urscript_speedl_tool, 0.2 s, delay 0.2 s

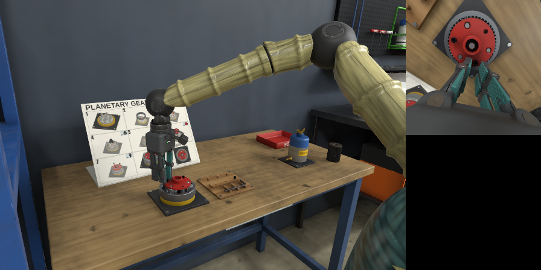R -119 392 793, 0 100 0, -49 0 -87, 19. Base. Camera 473, 1 31 95, 100 -3 0

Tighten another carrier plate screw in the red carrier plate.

speedl(in_tool([0.010, 0.044, 0.000, 0.00, 0.01, -2.15]), a=5)
rq_move(227)
set_base([0.000, 0.000, 0.00])
